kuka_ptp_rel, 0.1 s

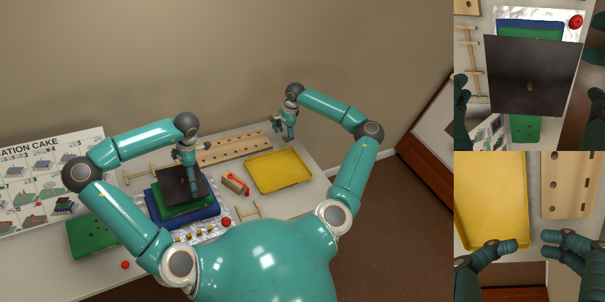R joints 129 81 -98 88 108 -85 28, 561 -333 119, 0 -1 -100, 100 8 0, 28, tips 0 -23 129, 12 22 130, -12 22 131. L joints 140 69 -80 117 -60 93 -96, 402 124 214, 0 1 -100, -100 -8 0, 126, tips 0 89 137, 12 -88 138, -12 -88 138. Torso joints 368. Base. Camera -243 307 1133, 58 -29 -76, -33 -94 11

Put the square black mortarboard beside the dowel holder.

R: GRIP(27.5)
L: PTP_REL {A1 -0.93, A2 0.63, A3 0.03, A4 1.18, A5 -0.72, A6 -0.61, A7 -0.77}
